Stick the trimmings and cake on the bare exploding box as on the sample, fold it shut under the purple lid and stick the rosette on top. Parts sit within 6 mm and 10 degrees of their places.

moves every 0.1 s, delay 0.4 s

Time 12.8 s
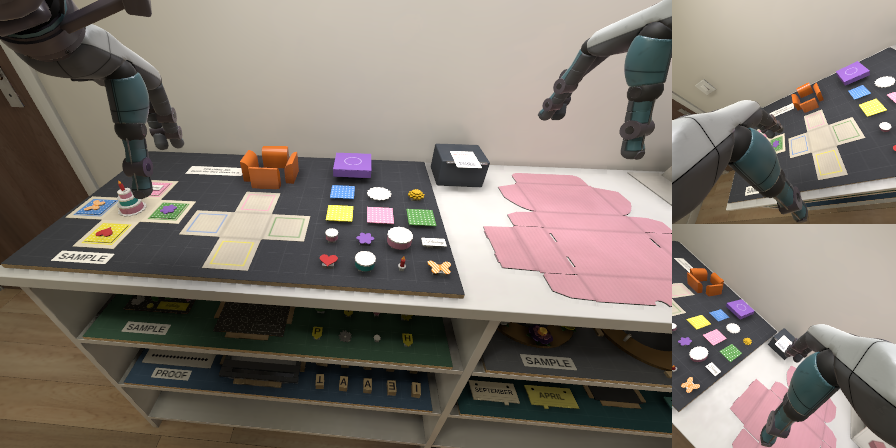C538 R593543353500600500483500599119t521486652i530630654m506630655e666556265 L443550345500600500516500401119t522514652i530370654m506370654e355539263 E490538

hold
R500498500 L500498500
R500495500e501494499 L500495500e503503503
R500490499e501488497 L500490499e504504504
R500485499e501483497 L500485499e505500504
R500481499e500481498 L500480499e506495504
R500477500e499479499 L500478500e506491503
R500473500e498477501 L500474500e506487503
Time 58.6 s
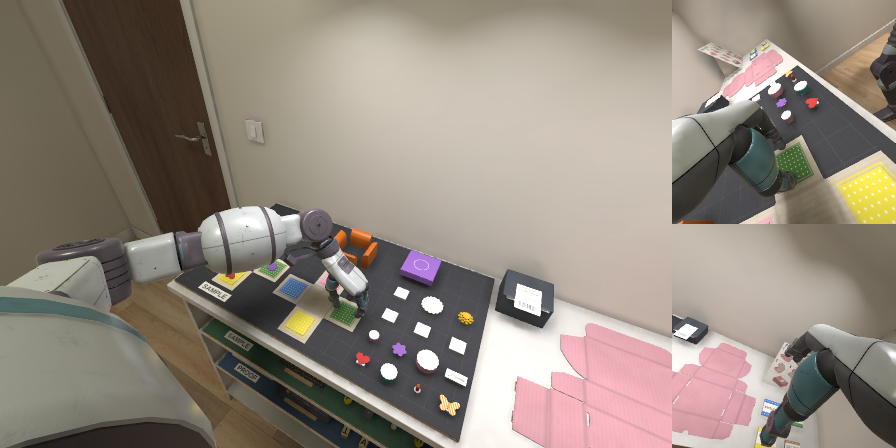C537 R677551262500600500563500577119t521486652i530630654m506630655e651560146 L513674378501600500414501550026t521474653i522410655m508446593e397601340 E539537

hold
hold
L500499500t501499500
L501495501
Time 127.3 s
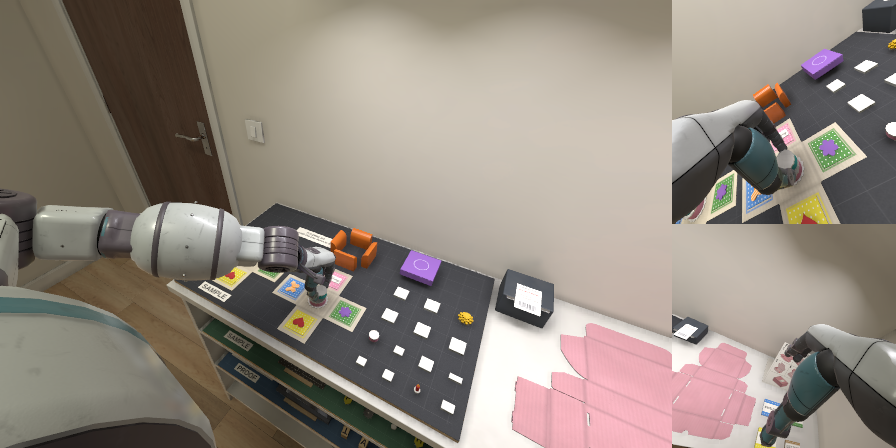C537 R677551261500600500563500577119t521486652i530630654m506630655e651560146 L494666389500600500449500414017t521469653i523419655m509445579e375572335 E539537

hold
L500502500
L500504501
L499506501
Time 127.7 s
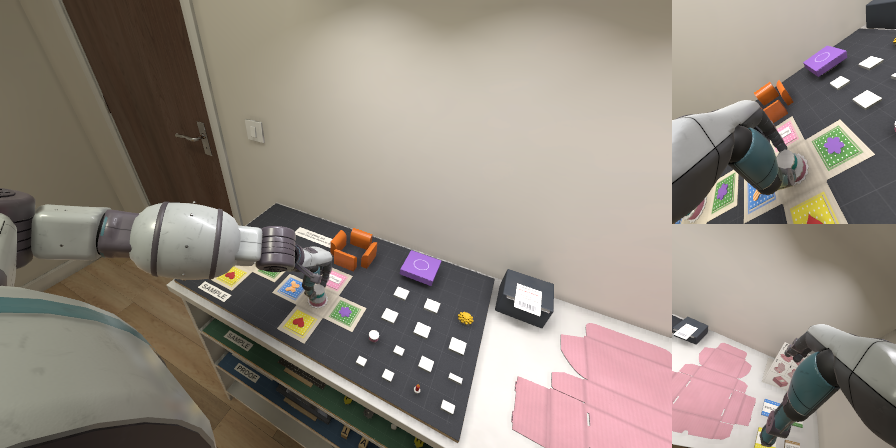C537 R677551261500600500563500577119t521486652i530630654m506630655e651560146 L493667390500600500449500414017t521469653i523419655m509445579e375572335 E539537

L499505501
L500505500
L500505500e503501502
L500505500
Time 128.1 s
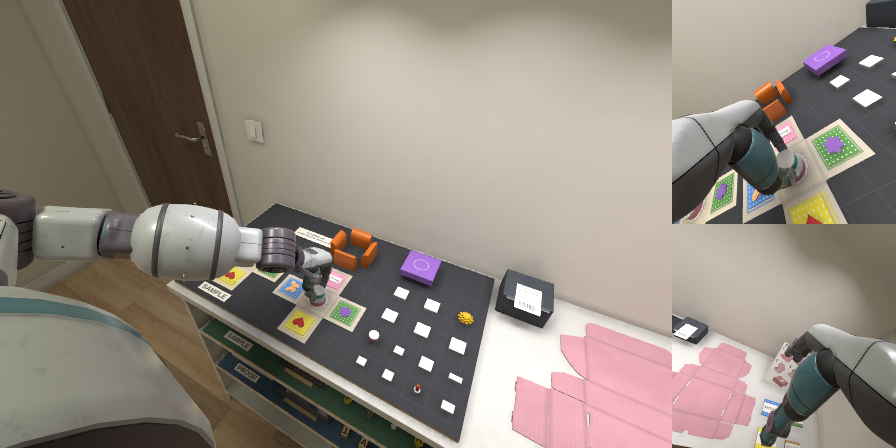C537 R677551261500600500563500577119t521486652i530630654m506630655e651560146 L493669390500600500449500414017t522469653i523419655m509445579e375573335 E539537

hold
hold
hold
L500502500
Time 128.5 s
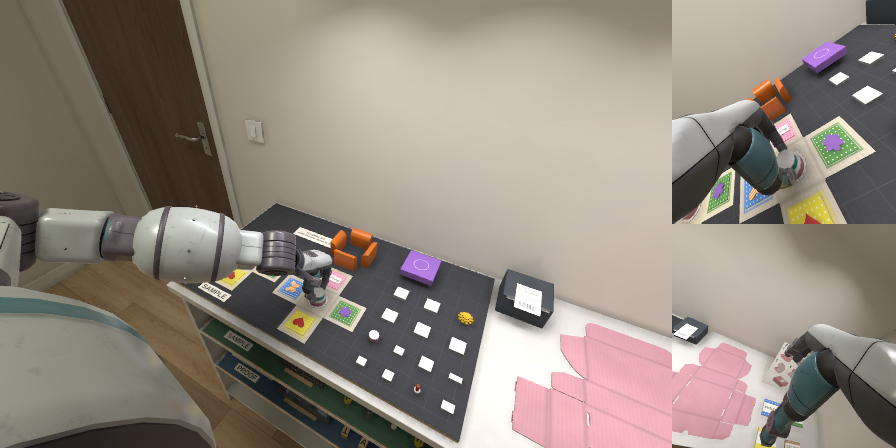C537 R677551261500600500563500577119t521486652i530630654m506630655e651560146 L493671390500600500449500414017t522469653i523419655m509445579e375573335 E539537

L500503500
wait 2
L500502500t500494499i501506499
L500500500t500501500i500501500
L500499500i500499500
L500498500
L500497500t500501500i500499500
hold
L500497500t500505500i499495500m500500501
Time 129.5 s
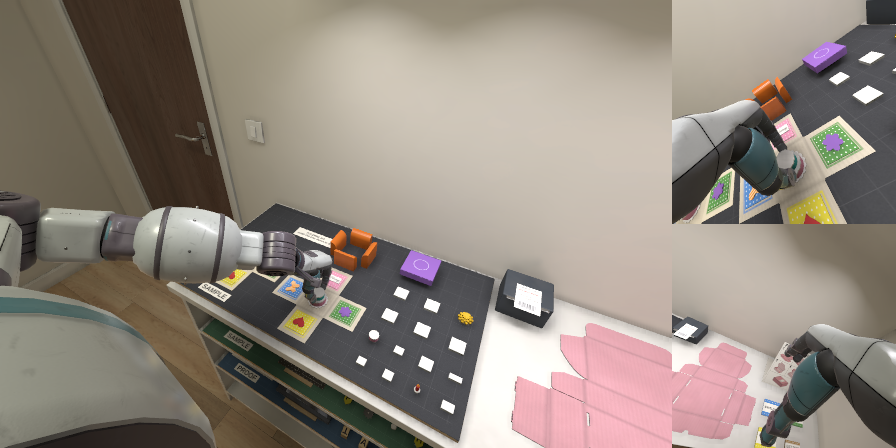C537 R677551261500600500563500577119t521486652i530630654m506630655e651560146 L493670390500600500449500414019t522471653i523418655m509445579e376573335 E539537

L500496500t500508500i499490499m500501507
L500493500t500506500
L501491499m500500507
L507490494t500499500m500500507
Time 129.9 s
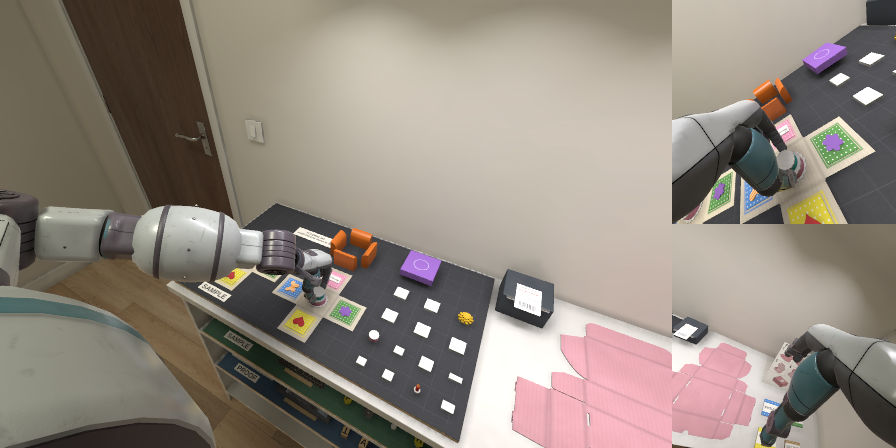C537 R677551261500600500563500577119t521486652i530630654m506630655e651560146 L493670390500600500449500414021t522472653i523417655m509445579e375573335 E539537

L515492486m500500507
L525495478
L533497472
L538499468
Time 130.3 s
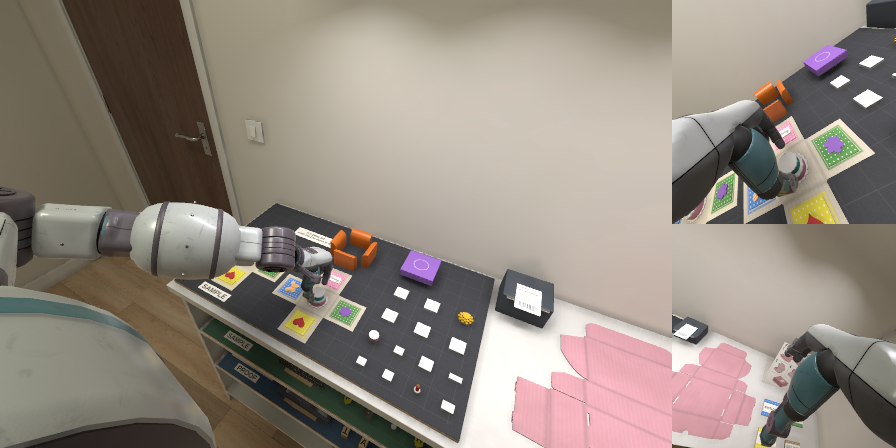C537 R677551261500600500563500577119t521486652i530630654m506630655e651560146 L493667390500600500449500414032t522478653i522407654m509446587e375571335 E539537

L540500466
L540502465e527540505
L539503466
L536504469
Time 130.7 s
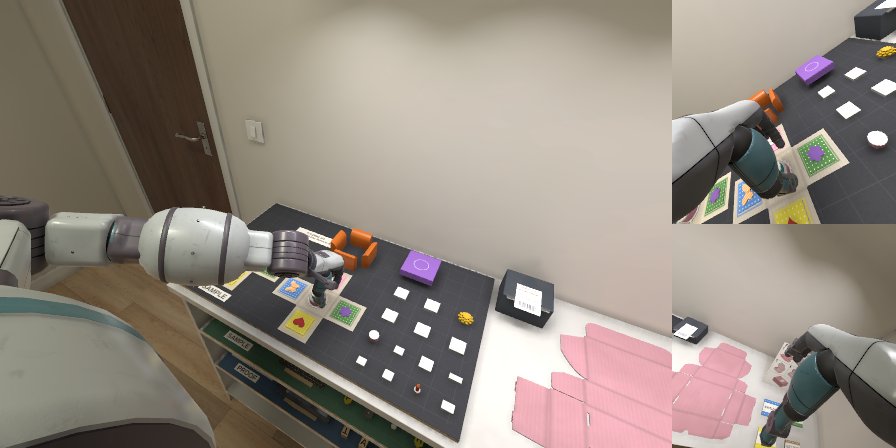C537 R677551262500600500563500577119t521486652i530630654m506630655e651560146 L502665382501600500449500414031t522477653i522407654m509446593e378578336 E539537

L531505474
L522507481
L514508487
L506506493
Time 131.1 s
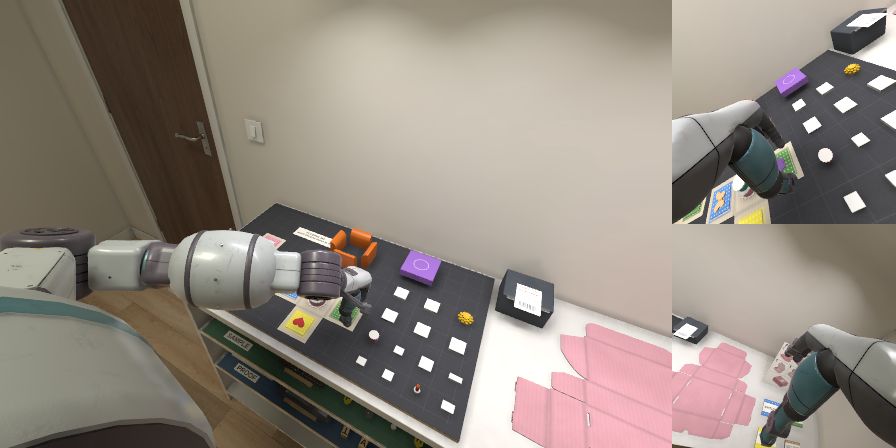C537 R677550261500600500563500577119t521486652i530630654m506630655e651560146 L519665367500600500449500414031t522477653i522407654m509446593e389595338 E539537

L502503498
hold
hold
L500504500t500499500
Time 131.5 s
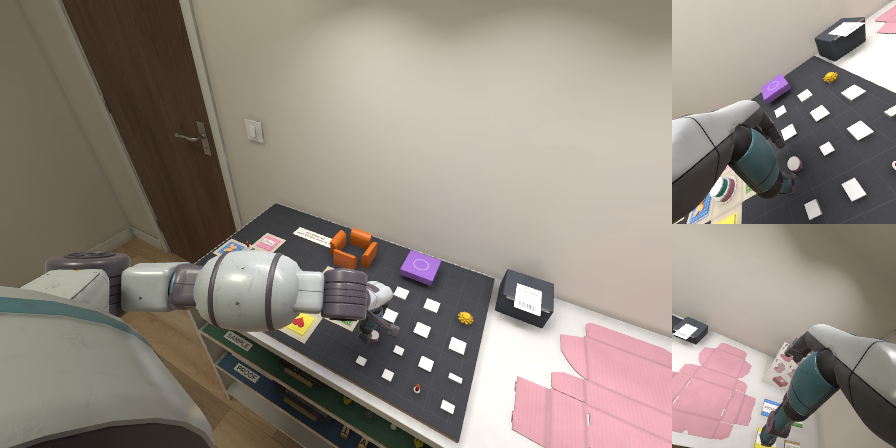C537 R677550261500600500563500577119t521486652i530630654m506630655e651560146 L529667358500600500449500414031t522477653i522407654m509446593e398606337 E539537

L500509501t499496500i500504500
L500511501
L500509501t500496500
L500507501t500497501i500503501
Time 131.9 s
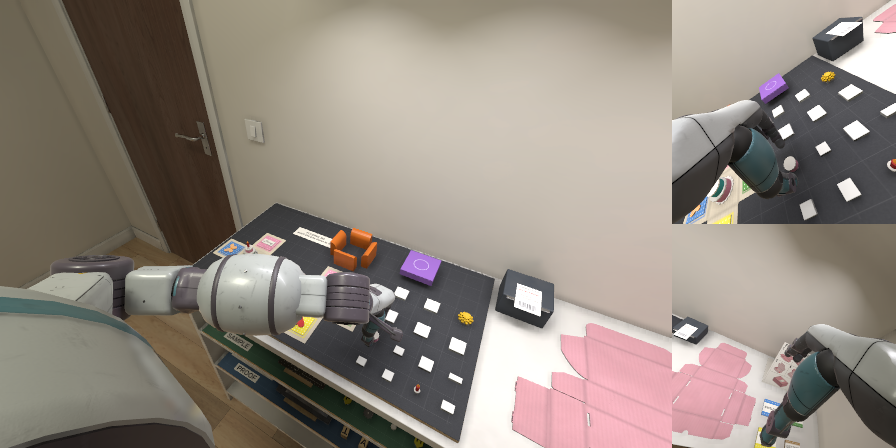C537 R677550261500600500563500577119t521486652i530630654m506630655e651560146 L529668358500600500449500414031t522477653i522407654m509446593e399607337 E539537

L500506500t500497501i500503501
Lt500496500i500504500
Lt500495500i501506500
Lt500495500i501506500
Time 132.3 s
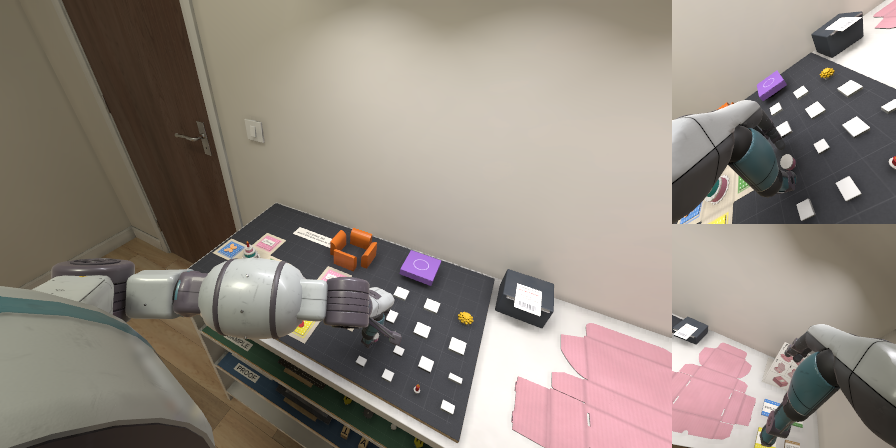C537 R677550261500600500563500577119t521486652i530630654m506630655e651560146 L529672358500600500449500414025t521473653i522410654m509446593e399609336 E539537

Lt500495500i501505500
Lt500495500i501506500
Lt500495500i500505500
Lt500495500i500505500
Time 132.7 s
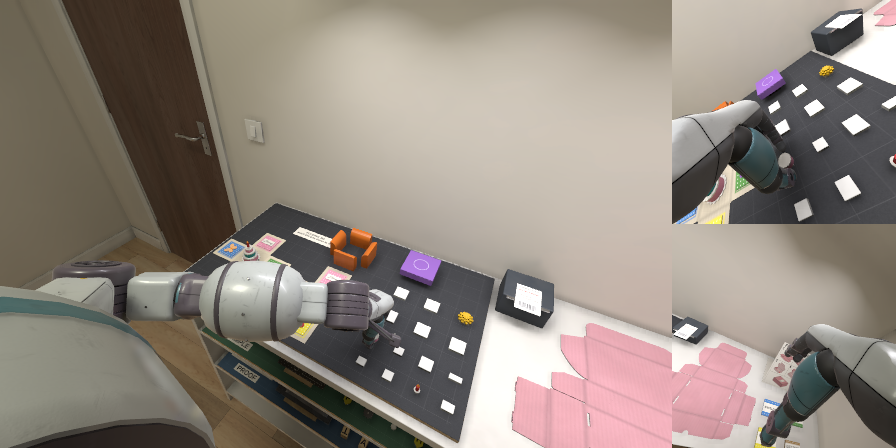C537 R677550261500600500563500577119t521486652i530630654m506630655e651560146 L529673358500600500449500414019t521469653i522414655m509446593e399609336 E539537

Lt500499499i500501499
Lt500495498i501505498m500500499
Lt501490497i502510497m500501496
Lt501488497i502512497
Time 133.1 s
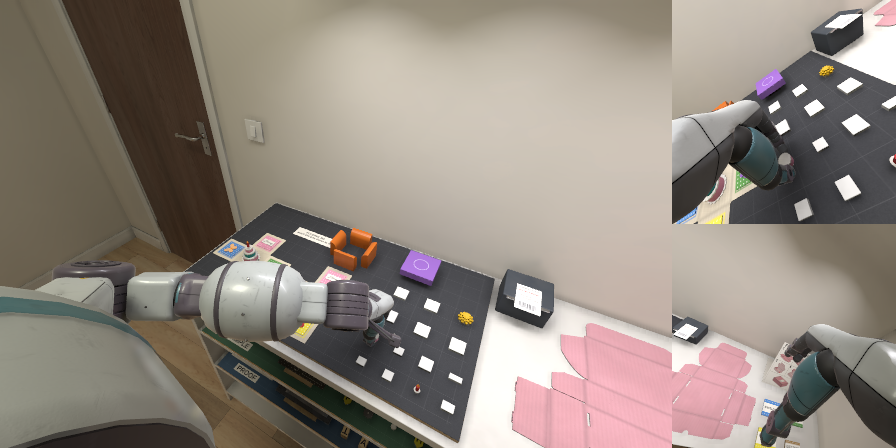C537 R677550261500600500563500577119t521486652i530630654m506630655e651560146 L529673358500600500449500414010t522464654i524421655m509446593e399609336 E539537

L500499500m500500496
L500498500m500500496
L500496501m500500496
L499493501t501488497m500500496e499493504
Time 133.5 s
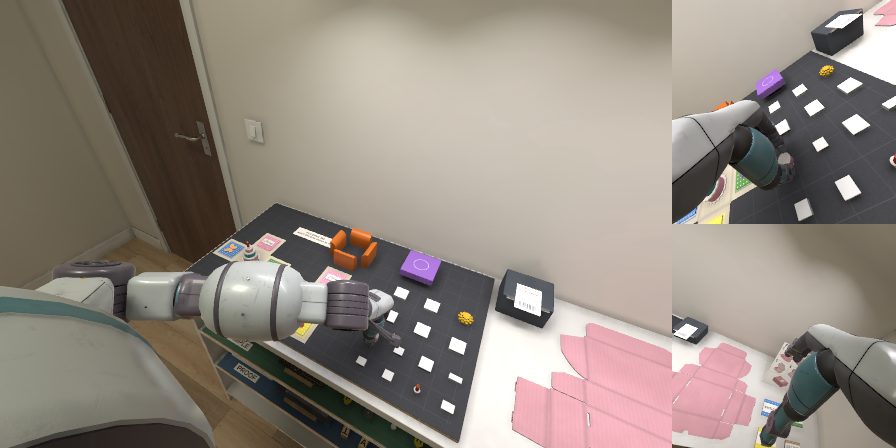C537 R677550261500600500563500577119t521486652i530630654m506630655e651560146 L529673358500600500449500414007t521462653i524423654m509446590e399609336 E539537

L496489503
L490485509m500500496
L482484515
L473484523t502489497m500499497
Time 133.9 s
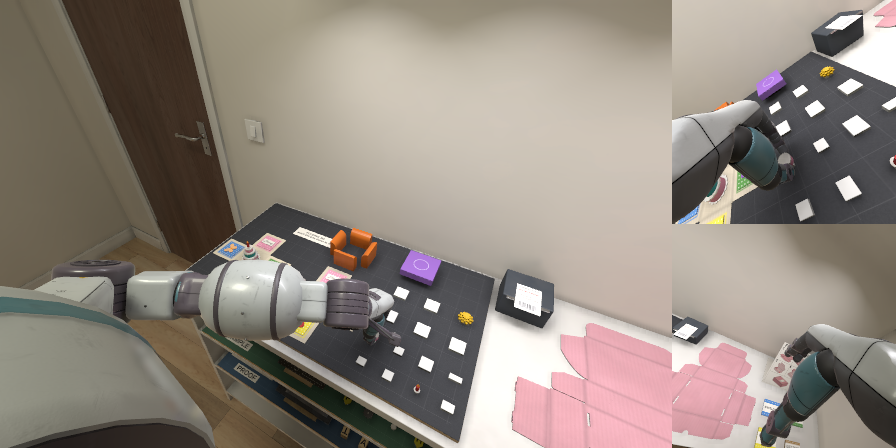C537 R677550261500600500563500577119t521486652i530630654m506630655e651560146 L529672358500600500449500414007t521462653i524424655m509446585e399609336 E539537

L466486528
L463489532
L462492533m500499499
L462496533
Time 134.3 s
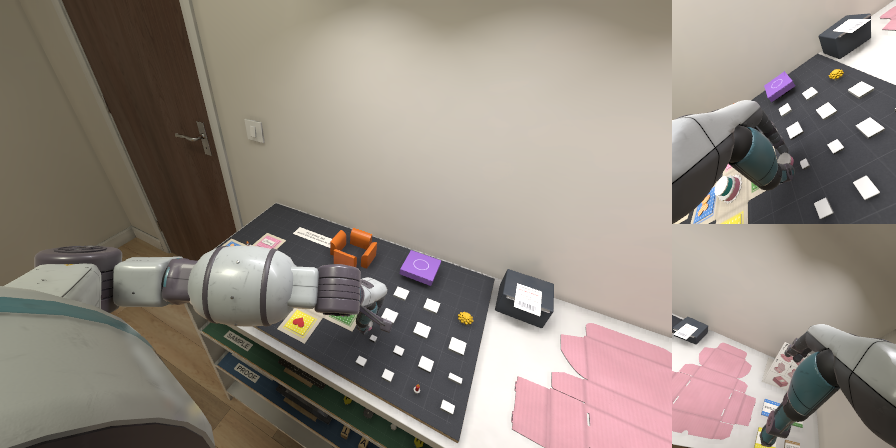C537 R677551261500600500563500577119t521486652i530630654m506630655e651560146 L522665365500600500449500414007t521462653i524423655m509446580e392599338 E539537

L462498532
L466500529
L472502524
L480504518
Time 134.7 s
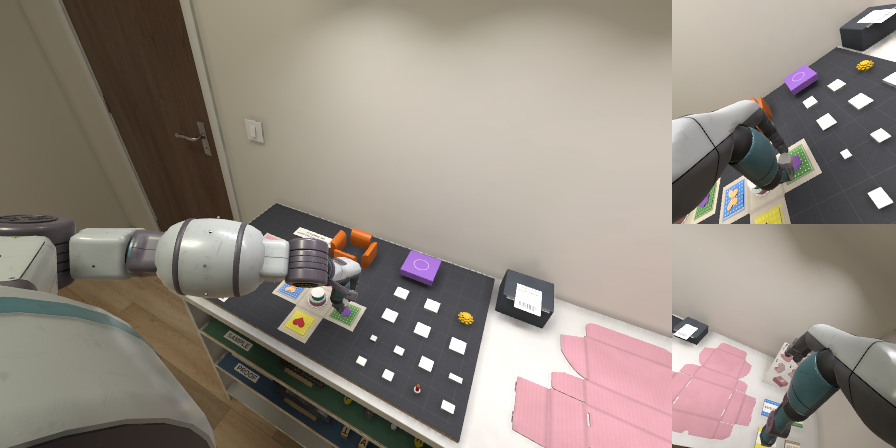C537 R677550261500600500563500577119t521486652i530630654m506630655e651560146 L508662376500600500449500414008t521462653i524423655m509444579e383586337 E539537

L487504511
L494502506
L498501501
hold
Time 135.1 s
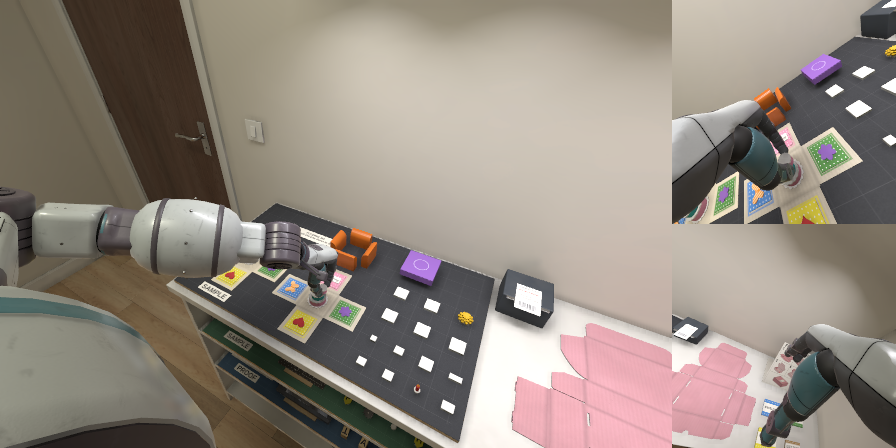C537 R677550261500600500563500577119t521486652i530630654m506630655e651560146 L495662388501600500449500414008t521462653i524423655m509444579e375572336 E539537

hold
L500503500
L499506500
L499507500
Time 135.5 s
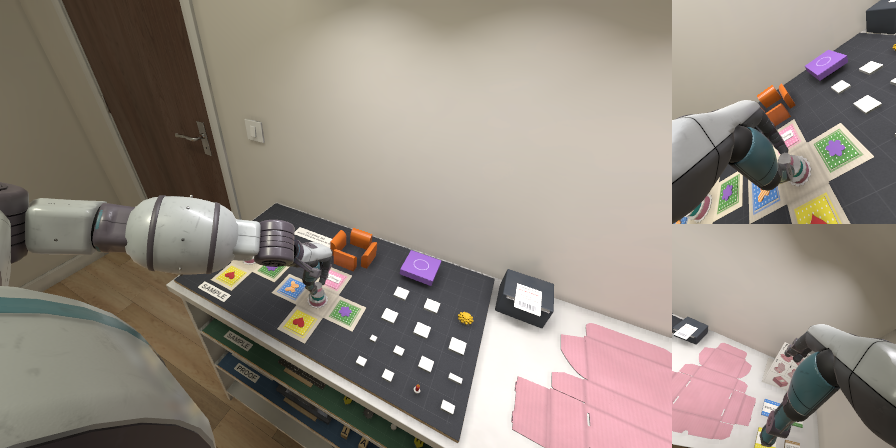C537 R677550261500600500563500577119t521486652i530630654m506630655e651560146 L493663390501600500449500414008t521462653i524423655m509444579e374569335 E539537

L499505500
L500505500
L500506500
hold
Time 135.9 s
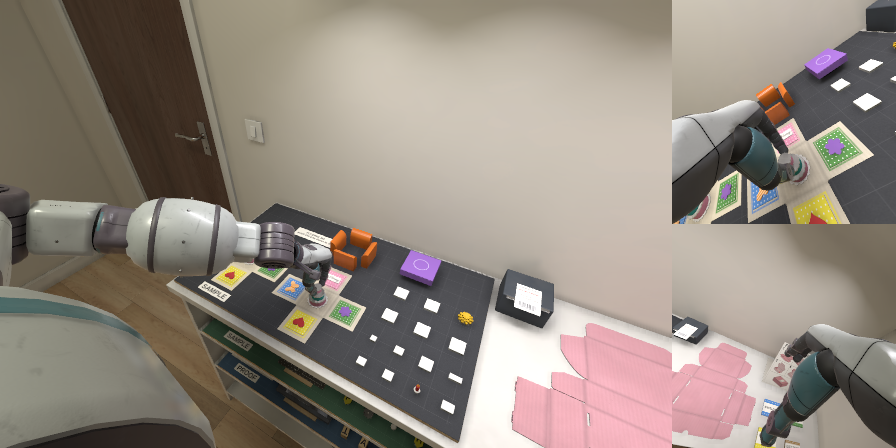C537 R677550261500600500563500577119t521486652i530630654m506630655e651560146 L492665390500600500449500414008t521462653i524423655m509444579e374570335 E539537

hold
hold
hold
Lt502492498i501508498
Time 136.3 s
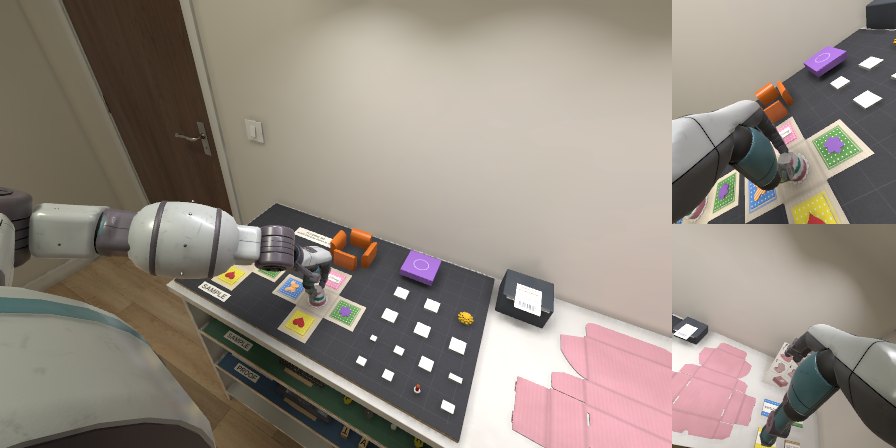C537 R677550261500600500563500577119t521486652i530630654m506630655e651560146 L492667390501600500449500414008t521462653i524424655m509444579e375571335 E539537

L500500500t500497499i500503499
Lt500501500i500499500
L500499500
Li500499500
L500498500t500501500
L500497500t500503500i499497500
L500495500t500506500i499494500m500501504
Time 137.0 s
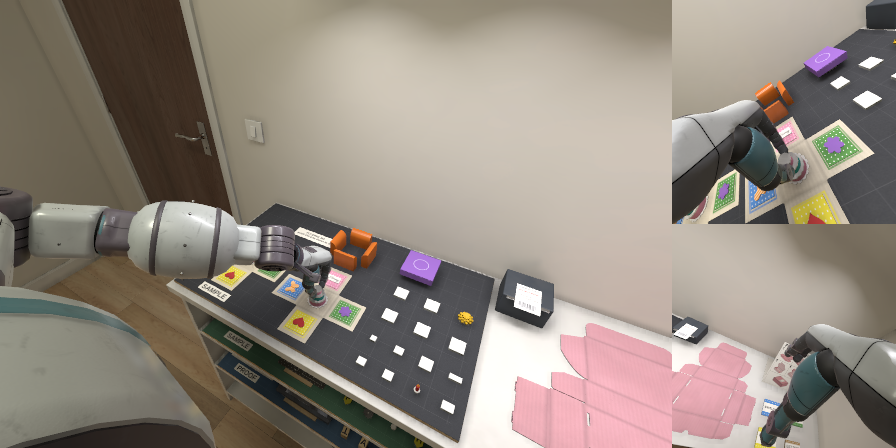C537 R677551261500600500563500577119t521486652i530630654m506630655e651560146 L492667390500600500449500414009t521463653i524423655m509444579e375571335 E539537

L500493500i499494500m500500507
L501491498m500500507
L507491492500503500500m499500507
L515493483500506500500m500500503
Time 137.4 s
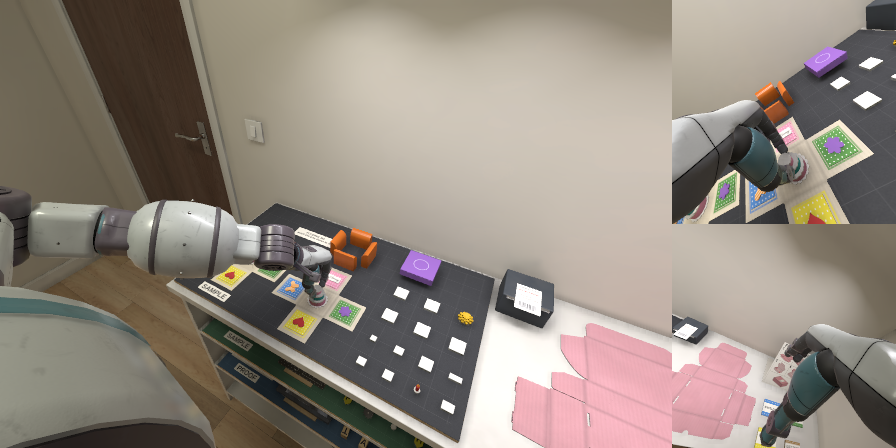C537 R677550261500600500563500577119t521486652i530630654m506630655e651560146 L492666390500600500449500414012t521465653i524421655m509444579e374570335 E539537

L524496474500509500500m500500503e506509503
L530498467500512500500m500500503e509514504
L535498462500514500500
L536499459500514500500m500500502
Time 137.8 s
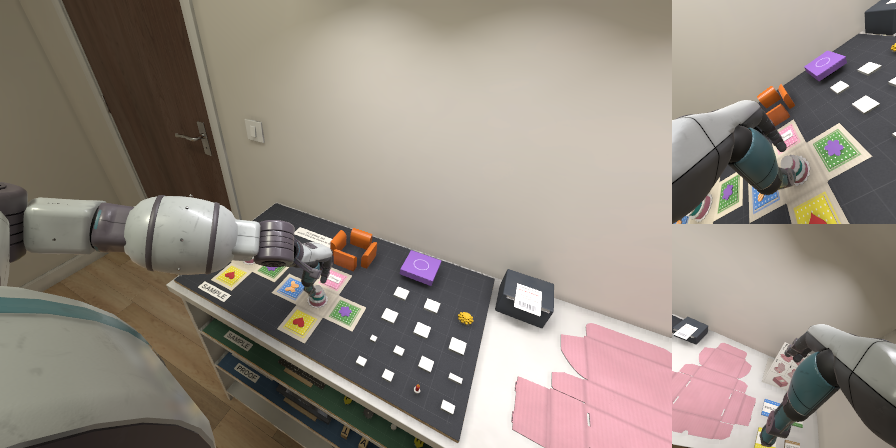C537 R677550261500600500563500577119t521486652i530630654m506630655e651560146 L493662389501600500448500415019t521469653i523415655m509445587e374569335 E539537

L537499459500514500500m500501502
L537500459500515500500
L537501459499515500500m500500501
L537501460499514500500
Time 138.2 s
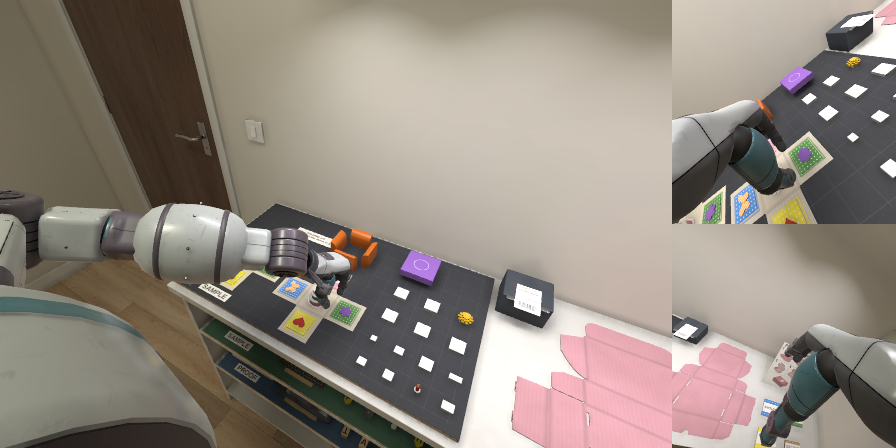C537 R677551262500600500563500577119t521486652i530630654m506630655e651560146 L507661373500600500433501426020t521470653i523414655m509445591e379578337 E539537

L537502460499514500500e526529507
L537503459500514500500e529528507
L537503460500515500500e531529505
L536503460500515500500e532530504
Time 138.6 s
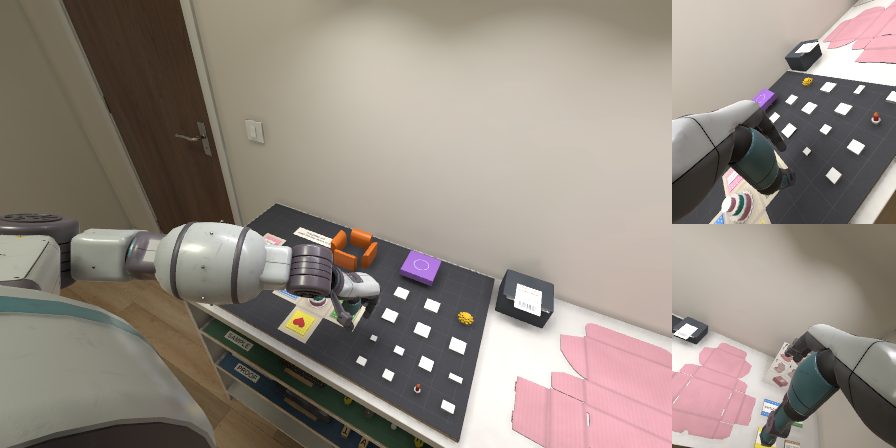C537 R677551262500600500563500577119t521486652i530630654m506630655e651560146 L521661358500600501420501439019t521470653i523414655m509446593e385588338 E539537

L533505463499513500500e531527503
L528506468499511500500
L521505478500508499500
L513508485499505499500
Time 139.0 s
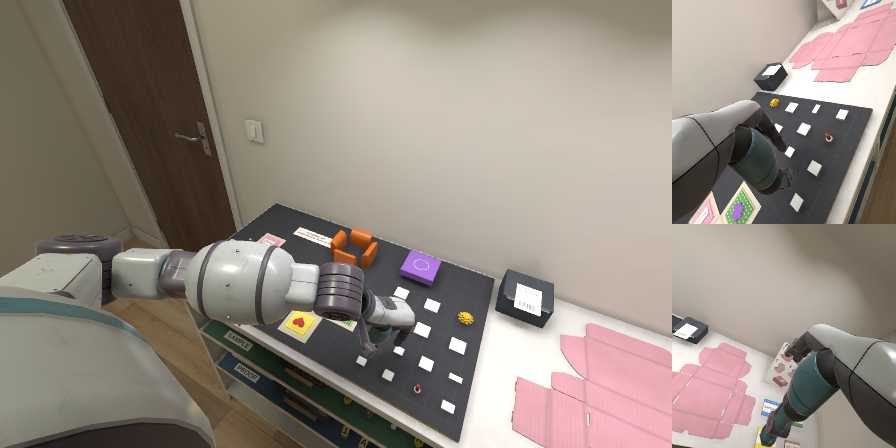C537 R677551262500600500563500577119t521486652i530630654m506630655e651560146 L536662341500600501410500457019t521470653i523414655m509446593e397600340 E539537

L507505492
L502502498500501500500
hold
hold
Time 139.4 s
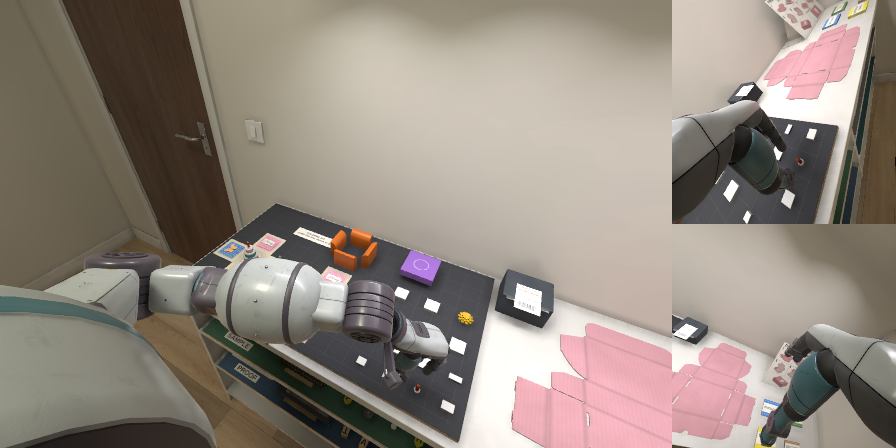C537 R677551262500600500563500577119t521486652i530630654m506630655e651560146 L549665327500600501404500474019t521470653i523414655m509446593e410611341 E539537

L500507501t500499500i500502500
L500513501t500496500i500505500
L499515501499500500500
L499512501t501496500i501505500
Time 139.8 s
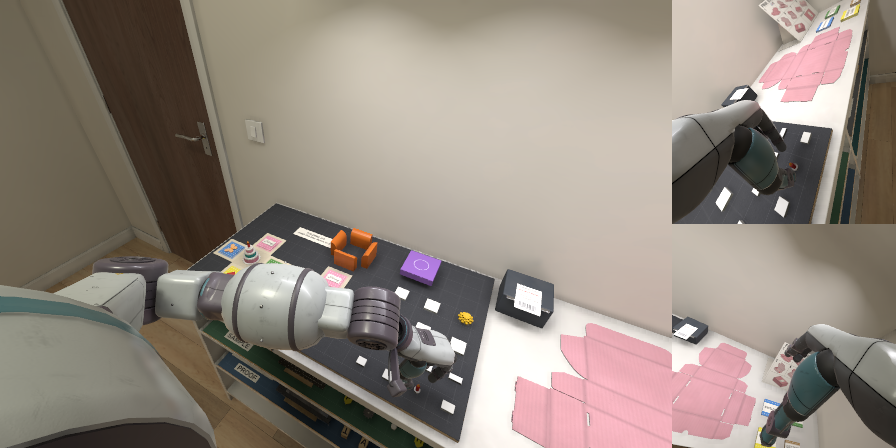C537 R677551262500600500563500577119t521486652i530630654m506630655e651560146 L550666326500600501403500475019t521470653i523414655m509446593e411612341 E539537

L499510501t500497500i500505500
L500508500t500497500i500505500
Lt500497500i501505500
Lt500496500i501505500
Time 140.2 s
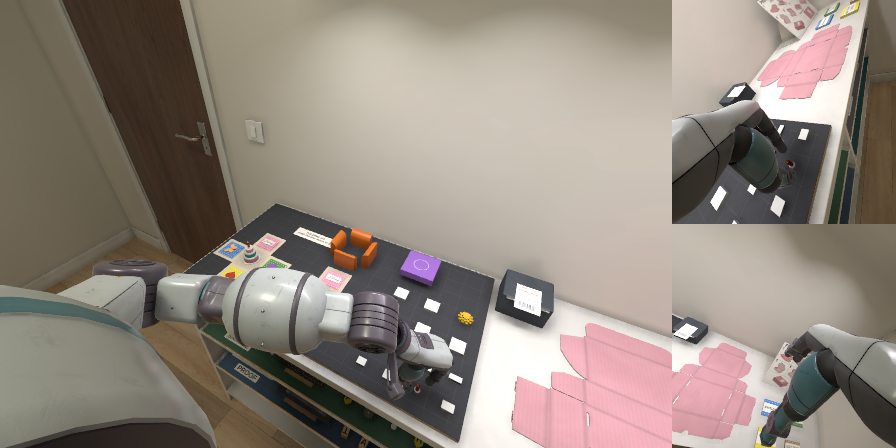C537 R677551262500600500563500577119t521486652i530630654m506630655e651560146 L550670326500600500403500475014t521467653i523418655m509446593e410613340 E539537

Lt500496500i501505500
L500500500t500496500i500505500
Lt500496500i500505500
Lt500496500i500501500
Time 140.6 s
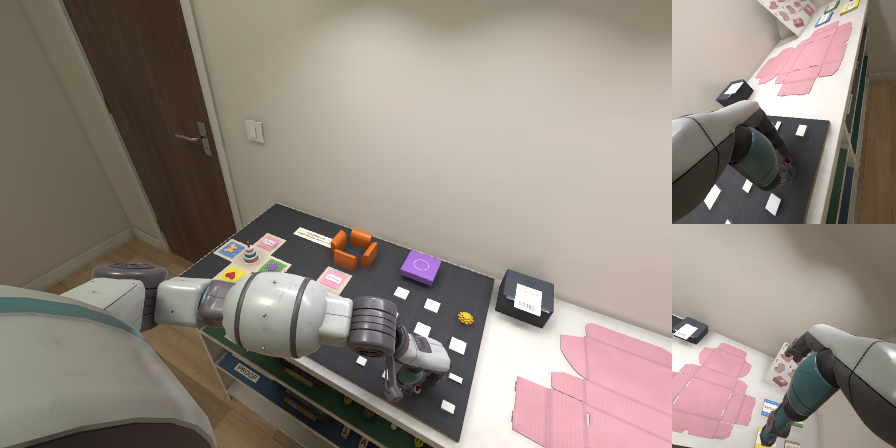C537 R677551262500600500563500577119t521486652i530630654m506630655e651560146 L550673326500600500403500475008t521463653i524424655m509446593e410614339 E539537

Lt500496500i500499500
Lt499500500i500502500
Lt500498499i501507498m500500498
Lt500497499i501508498m500501496
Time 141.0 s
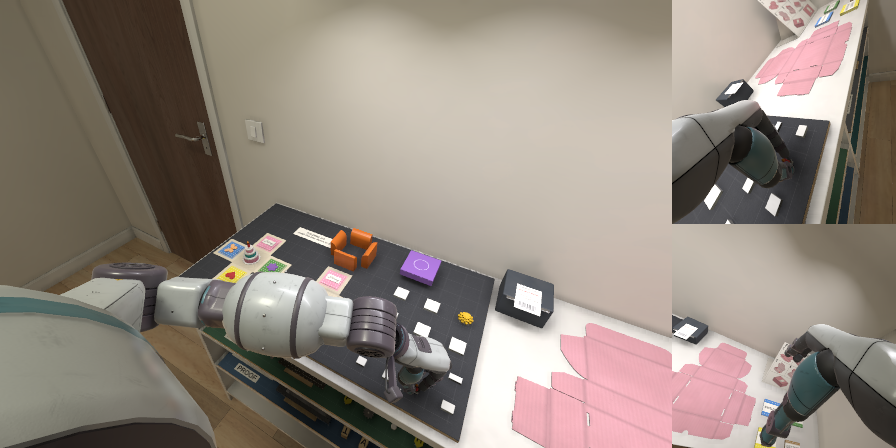C537 R677551262500600500563500577119t521486652i530630654m506630655e651560146 L550673326500600500403500475000t522458653i524430655m509446593e410614339 E539537

Lt501497499i501505498
L500499500t501495499m500500496
L500498500m500500496
L500496500m500500496
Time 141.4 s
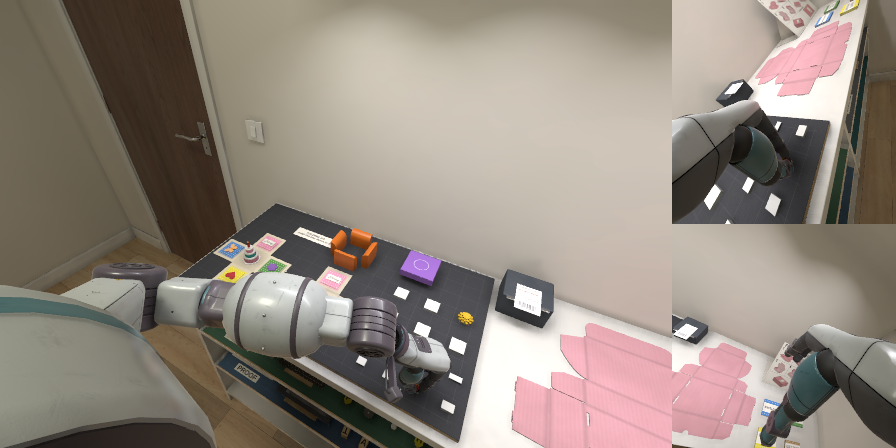C537 R677551262500600500563500577119t521486652i530630654m506630655e651560146 L550673326500600500403500475000t521457653i524432655m509445593e410614339 E539537

L499493501i501505499m500500497
L497489504m500499497
L490485511500501499500
L483482519500502500500m500499498
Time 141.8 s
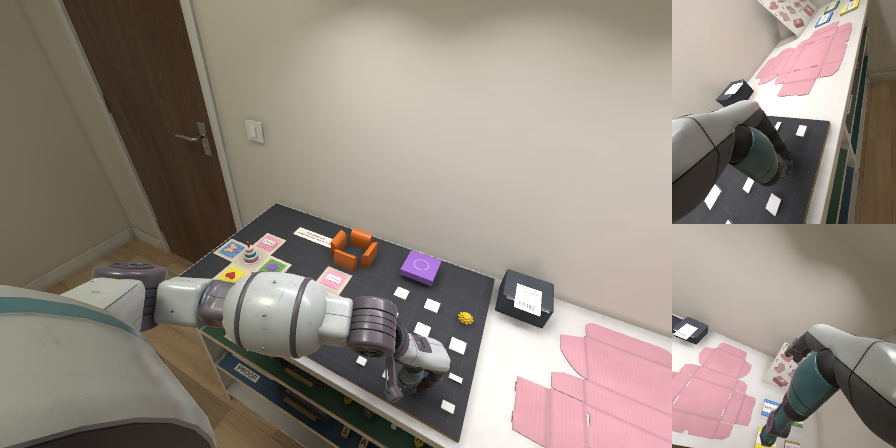C537 R677551262500600500563500577119t521486652i530630654m506630655e651560146 L550673326500600500403500475000t521456653i525432655m509446587e410614339 E539537

L474483528500502500500t501495498i501506498
L468485535500503500500t501494498m500500498
L465488539500503500500t501493498i501507498m500500498
L465490540499503500500i501507498m500500498e469454502
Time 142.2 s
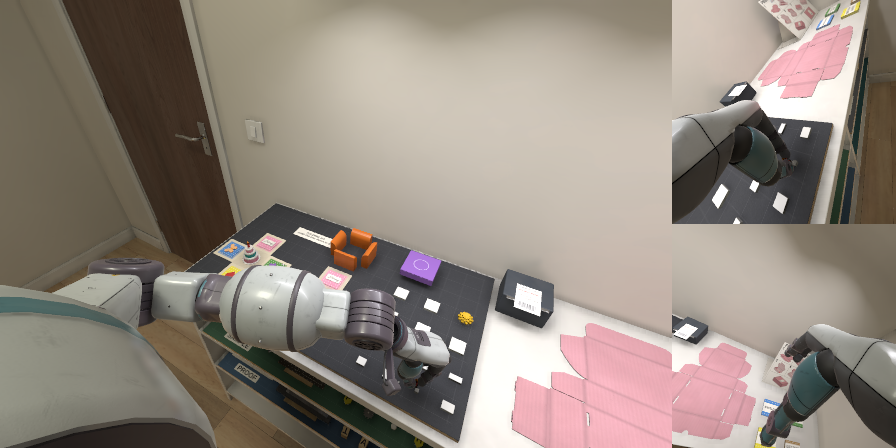C537 R677551262500600500563500577119t521486652i530630654m506630655e651560146 L548668328501600500403501476000t522456653i525432655m509445583e408611340 E539537

L464493540499503500500t501492498i501508497
L464494541500503500500i501509497m500499498
L464496540500503500500t501491498
L464496540i501509497
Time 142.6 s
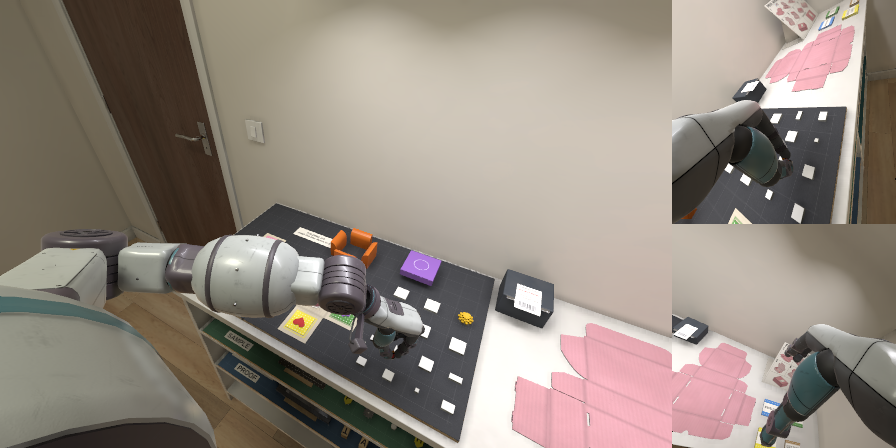C537 R677551262500600500563500577119t521486652i530630654m506630655e652560146 L534661344501600500402501480000t522456653i525433655m509445581e392590342 E539537

L464498540499502500500
L464499540500503501500
L465500540500503501500
L465501539500503500500
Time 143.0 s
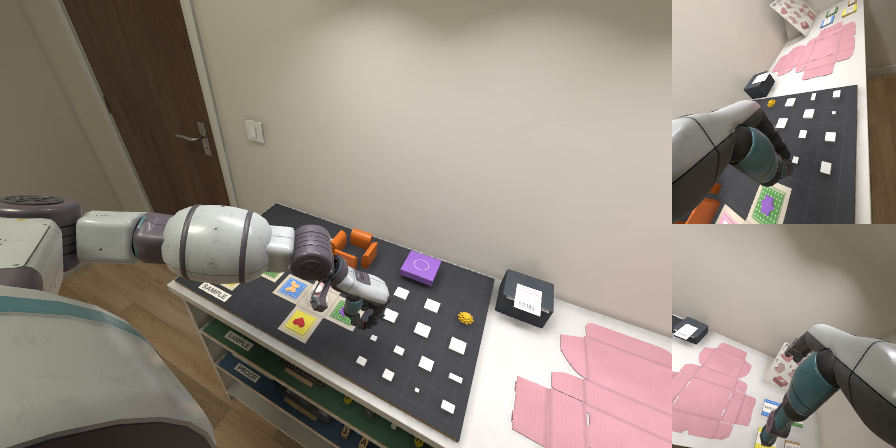C537 R677551262500600500563500577119t521486652i530630654m506630655e651560146 L521659359501600500401501484000t521456653i525433655m509444579e384578341 E539537

L468502536500503500500
L474502530
L481503521500501501500
L487504514500501501500
